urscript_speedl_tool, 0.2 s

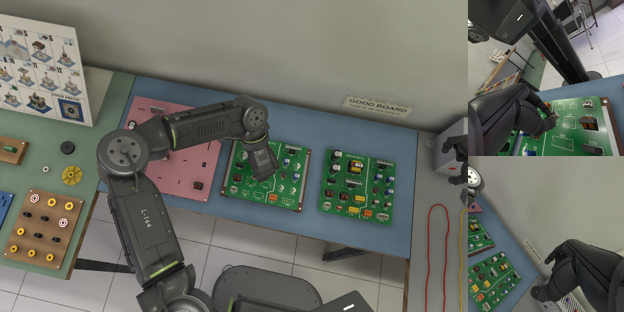R 399 652 206, 0 100 0, -4 0 100, 29, tips 13 10 104, 12 68 105, 6 37 63, -8 34 56, -18 32 50. L 61 926 263, 0 100 0, -42 0 91, 1, tips 13 -30 104, 13 -48 106, 5 -38 53, -9 -35 48, -18 -34 43. Base. Camera 1009, 0 95 32, 100 0 0

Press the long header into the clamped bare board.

speedl(in_tool([-0.003, -0.001, 0.000, 0.00, 0.00, 0.00]), a=5) # right
rq_move(162) # right
set_thumb([0.000, 0.000, 0.000]) # right
set_index([0.000, 0.000, 0.000]) # right
set_middle([0.000, 0.000, 0.000]) # right
set_ring([0.000, 0.000, 0.000]) # right
set_little([0.000, 0.000, 0.000]) # right
speedl(in_tool([-0.152, -0.165, 0.004, 0.00, 0.01, 1.38]), a=5) # left
rq_move(255) # left
set_thumb([0.000, 0.000, 0.000]) # left
set_index([0.000, 0.000, 0.000]) # left
set_middle([0.000, 0.000, 0.000]) # left
set_ring([0.000, 0.000, 0.000]) # left
set_little([0.000, 0.000, 0.000]) # left
set_base([0.000, 0.000, 0.00])
